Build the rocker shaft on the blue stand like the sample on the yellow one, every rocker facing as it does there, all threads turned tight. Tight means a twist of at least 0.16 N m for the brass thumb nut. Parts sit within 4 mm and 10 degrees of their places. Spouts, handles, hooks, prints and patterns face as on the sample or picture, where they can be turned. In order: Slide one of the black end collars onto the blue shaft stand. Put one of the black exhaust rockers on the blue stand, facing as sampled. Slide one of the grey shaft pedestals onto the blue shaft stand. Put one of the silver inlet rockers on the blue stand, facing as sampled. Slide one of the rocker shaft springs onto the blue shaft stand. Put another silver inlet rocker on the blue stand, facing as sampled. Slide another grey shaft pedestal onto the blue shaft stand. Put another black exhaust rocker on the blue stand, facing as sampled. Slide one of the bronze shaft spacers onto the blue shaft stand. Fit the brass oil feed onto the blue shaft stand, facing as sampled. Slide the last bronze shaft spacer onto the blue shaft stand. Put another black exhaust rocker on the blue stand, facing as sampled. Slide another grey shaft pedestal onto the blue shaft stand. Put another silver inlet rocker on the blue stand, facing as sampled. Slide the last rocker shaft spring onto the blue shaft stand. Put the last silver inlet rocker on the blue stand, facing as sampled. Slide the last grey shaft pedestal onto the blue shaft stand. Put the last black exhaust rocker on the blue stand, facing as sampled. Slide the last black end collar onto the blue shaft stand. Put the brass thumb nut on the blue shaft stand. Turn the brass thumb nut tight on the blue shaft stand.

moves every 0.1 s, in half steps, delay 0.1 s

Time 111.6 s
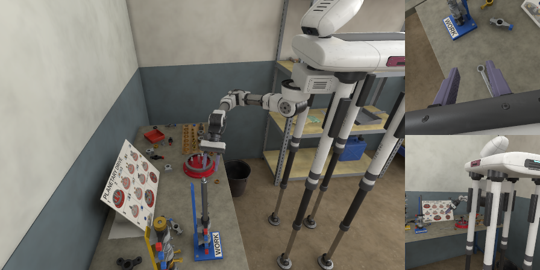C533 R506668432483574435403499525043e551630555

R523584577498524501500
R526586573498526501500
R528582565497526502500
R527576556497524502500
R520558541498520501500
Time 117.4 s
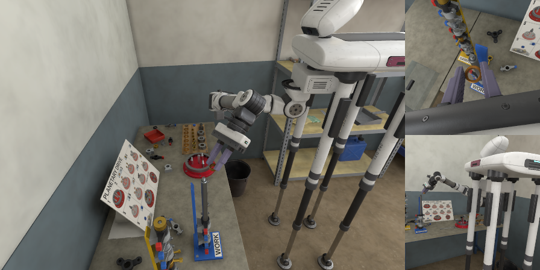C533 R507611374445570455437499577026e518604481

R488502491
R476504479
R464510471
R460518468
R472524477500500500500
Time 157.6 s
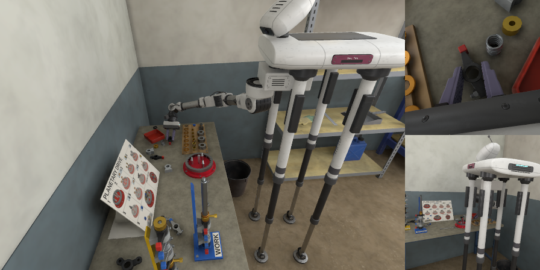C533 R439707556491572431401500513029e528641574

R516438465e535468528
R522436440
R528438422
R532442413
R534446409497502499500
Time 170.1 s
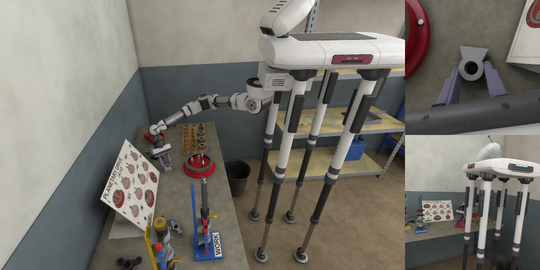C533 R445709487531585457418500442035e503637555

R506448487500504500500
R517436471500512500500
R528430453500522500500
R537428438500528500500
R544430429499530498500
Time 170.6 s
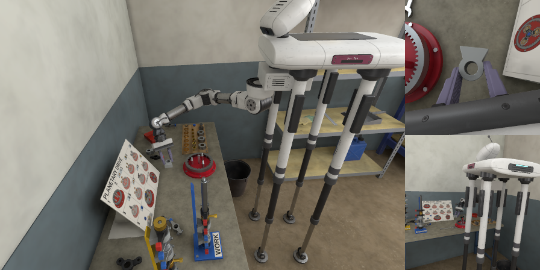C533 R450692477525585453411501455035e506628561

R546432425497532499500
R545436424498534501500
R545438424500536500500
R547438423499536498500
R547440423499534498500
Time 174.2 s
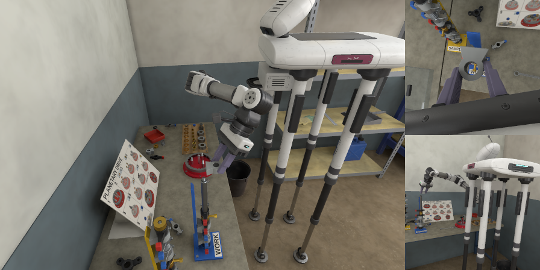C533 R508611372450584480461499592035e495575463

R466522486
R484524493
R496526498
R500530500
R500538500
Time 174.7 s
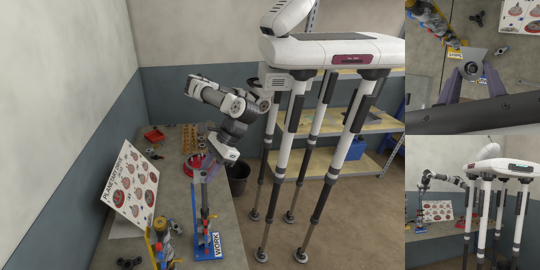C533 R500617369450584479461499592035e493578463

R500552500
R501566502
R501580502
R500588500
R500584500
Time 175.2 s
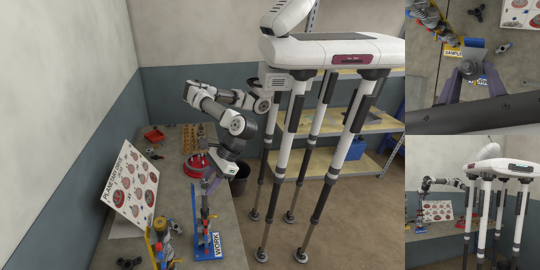C533 R500632369450584479461499592035e490585463

R501572502
R501558502
R500546500
R500532500
R500520500500500500515
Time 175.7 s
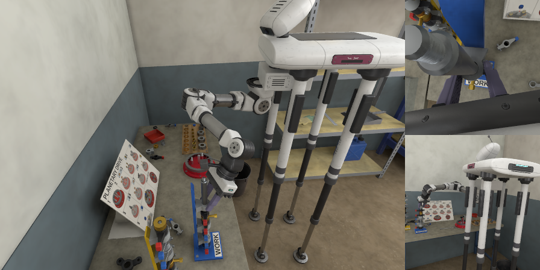C533 R500650369450584479461499592035e488593462

hold
hold
hold
hold
hold
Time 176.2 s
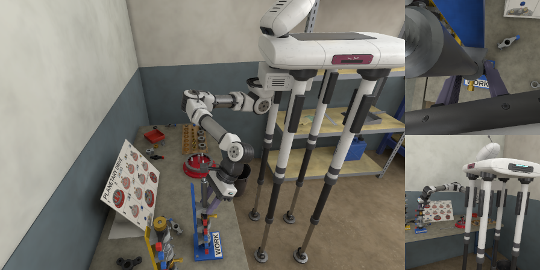C533 R500652369450584479461499592050e488594462

hold
hold
R509498504
R520496509e498504501
R537492515
R549490527501498497500
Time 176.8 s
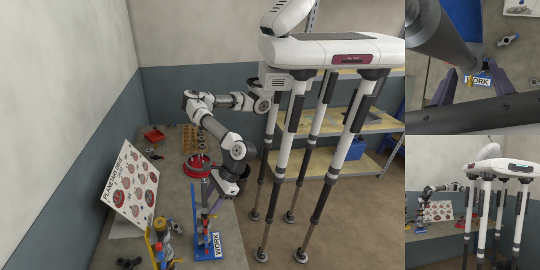C533 R503652370450584479461499592050e488594461

R542494554502490496500
R523504584505482492496
R499512603505476490500
R483518608506472487500
R475522609508470486500
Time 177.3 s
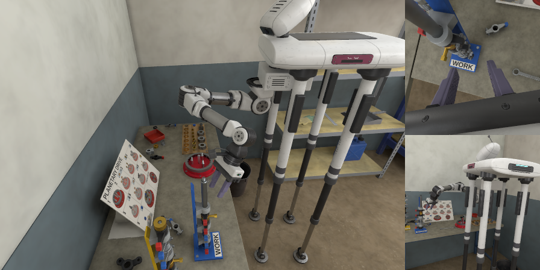C533 R509652389458587475448499586046e484594475

R470522609511468487500
R466522607512468488500
R464524606510470489500
R464524606510470489500
R462524607513468490500
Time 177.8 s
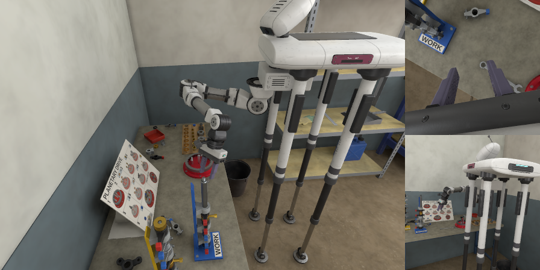C533 R501658417475593474426500568046e481600513

R462524607513468490500
R462524607514470492500
R465524608514470492500
R463524609515468493500
R462522607513468494500
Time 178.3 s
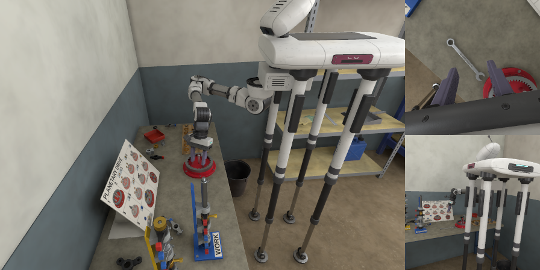C533 R491665445490597480410500545046e492605545

R460522608514468496500
R461524610516468495500
R461524610516468495500
R461524610515468498500e553506550
R461524610516468500500
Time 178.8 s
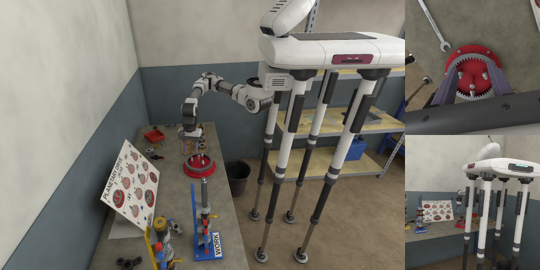C533 R481671474499600491401500517046e508606564

R461524610516468500500
R460524608516468500500
R458522609516468500500
R459520611515468502500
R461520610515468502500
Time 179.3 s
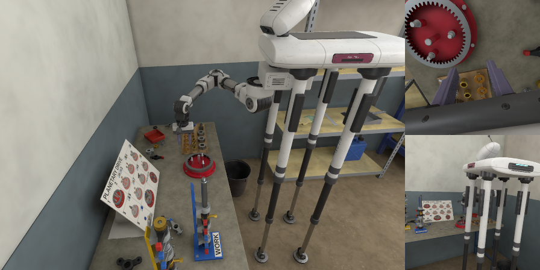C533 R470677503500600504401501488046e520605574

R460520608514468503500
R458522609515468505500
R459522611515468505500e533502515
R459520611515468505500
R458520609514468508500
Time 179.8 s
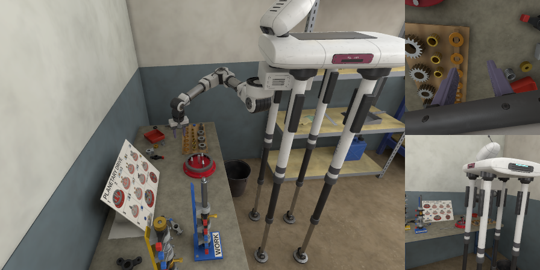C533 R459683534493598517409501458046e531604580

R458520609514468508500
R460520608514468508500
R457520607512468509500
R458522609512470512500
R459522606512470512500
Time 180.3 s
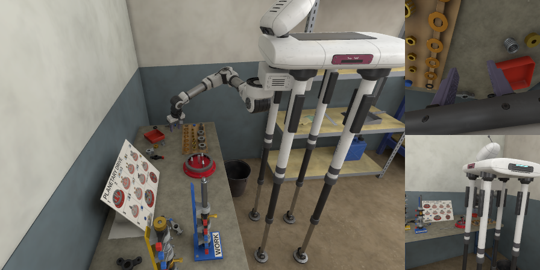C533 R447688563480595524425501434046e539605583

R459520606512468512500
R456520606509468511500
R459522606509468511500
R459522606508468514500
R458520605508470514500
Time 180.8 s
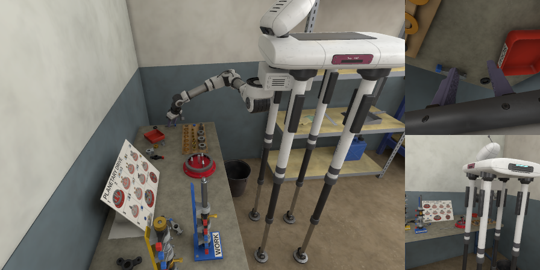C533 R438694588466591524444501417046e542609584

R460520601508472514500e500546500
R463518590506472513500e496550498
R473514568503478510500
R482508544502486508500
R488502519
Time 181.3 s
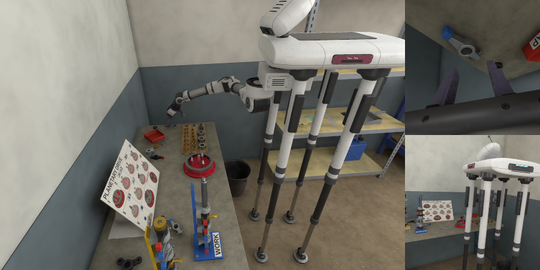C533 R429698611453586519465501406046e542620584

R496500505
hold
hold
R501508497
R502520496
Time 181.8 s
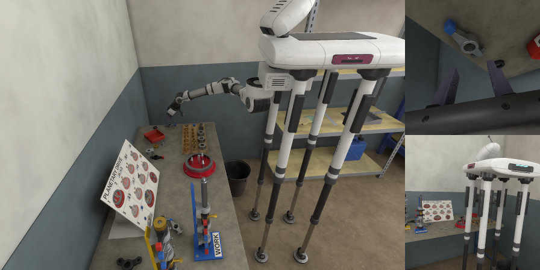C533 R428698612451585519466501406046e542621584

R502534496
R502542496
R503540498
R502532499
R500520500
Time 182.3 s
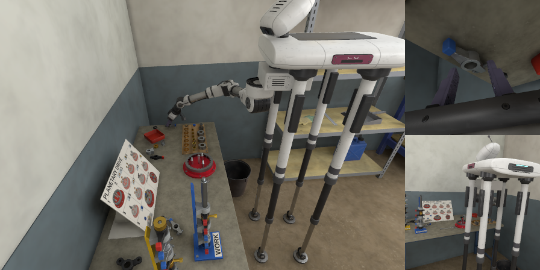C533 R429708611451585518466501406046e541626583

R500514500
hold
hold
R500500500500500500473
hold
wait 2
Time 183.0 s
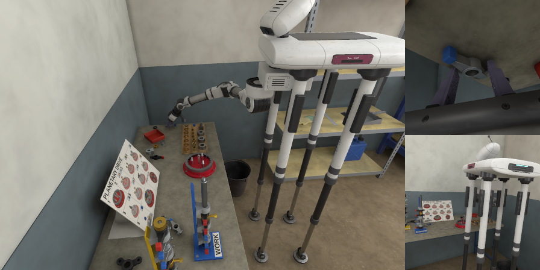C533 R429710612451585519466501406046e541627583

hold
hold
hold
hold
R500490500
R500478500
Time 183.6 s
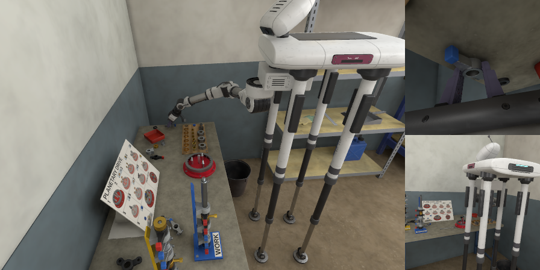C533 R429710611451585518466501406030e541627583

R501460497
R504444488498504501500
R511432463497512499500
R517432439499518498500
R521440419500524496500
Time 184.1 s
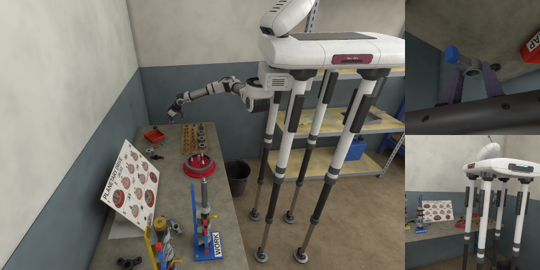C533 R430697606452585520461500408030e544620584

R526450407498528497500e504456502
R527462397498532497500
R528472395498534497500
R528490392499536498500
R528506392500536500500
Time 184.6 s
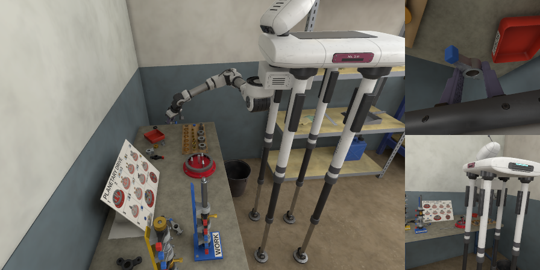C533 R438686582461587532437501422030e544608585

R528522395501538502500
R526534400501538502500
R524546408501536502500e439544476
R522554421504530502500
R516558441503522501500
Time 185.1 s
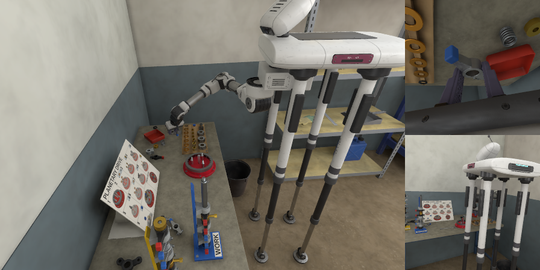C533 R445696554473585545414500448030e529615579

R511556461501516502500
R506552480500510500500
R502544492
R499530498e497522495
R500520500500500500510e501518497
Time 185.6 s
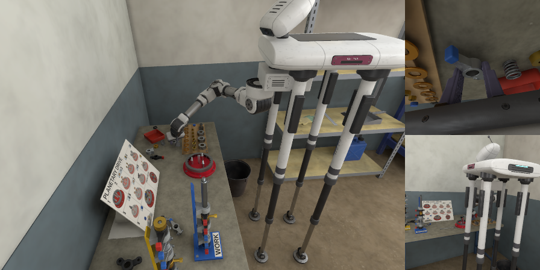C533 R446708549476585548411500455030e524622576

R500510500500500500508
hold
hold
hold
hold
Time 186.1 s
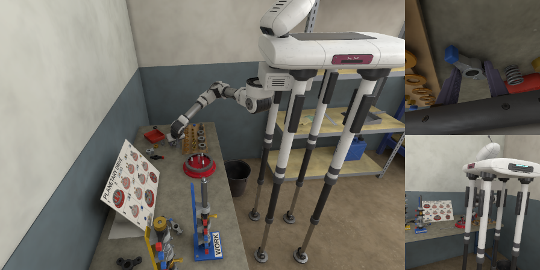C533 R446709549476585548411500455038e524625575

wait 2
R500492500
R500482500
R500468500497500499500
R500462500493498497500
R502472499486498492500
R502486499477496488500
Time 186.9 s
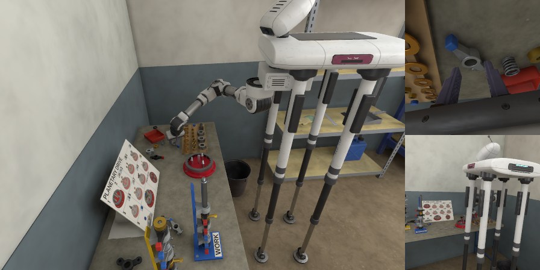C533 R446704549477586546411500455038e525621576

R502496499470496485500
R501498497468496482500
R501500497468496482500
R501500497466494483500
R502502496466494483500
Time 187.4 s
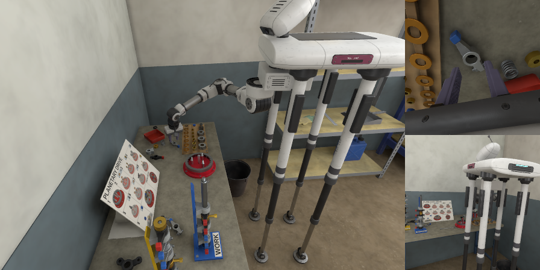C533 R447702548489597522412501452038e529621579

R502502496468496482500
R502502496468496482500
R502500496468494482500
R502498496468494482500
R502498496469494479500
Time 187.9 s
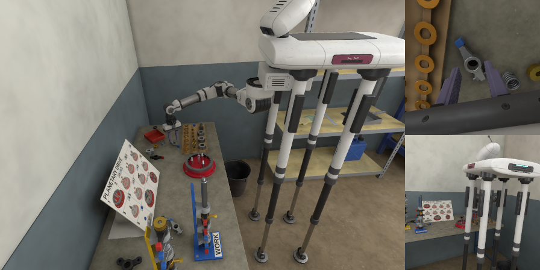C533 R448702547505600493415500448038e530625578

R502498496469496479500
R501500497470496481500
R501502497473496482500
R502504499475496482500
R502510499479496485500
